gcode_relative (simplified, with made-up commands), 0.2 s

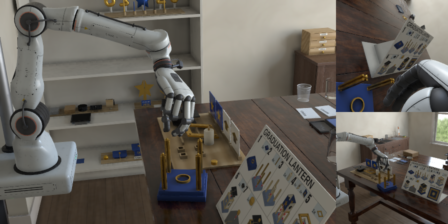R 548 -180 205, -27 -19 -94, 58 -81 0, 28, tips 22 41 177, 34 91 178, 9 91 178, -14 57 94, -30 56 84. Base. Camera 405 -1478 778, 9 93 -37, 99 -12 -4

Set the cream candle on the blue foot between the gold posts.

G91 G1 X9.5 Y15.2 Z-4.3 A0.3 B-2.1 C1.0 S33.0
M100 (thumb) -0.3 -3.1 -0.9
M100 (index) 0.0 3.6 0.0
M100 (middle) 0.0 3.0 0.0
